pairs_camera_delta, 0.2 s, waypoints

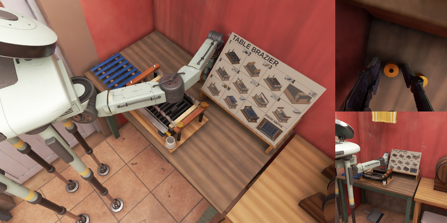R 224 -212 1322, 0 54 84, -54 71 -45, 42. Base. Camera 1022, 0 -54 -84

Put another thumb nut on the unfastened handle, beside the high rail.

position x=+0 y=-1 z=-1 grip=-21 | base forward=+0 left=+0 turn_left=+0.0
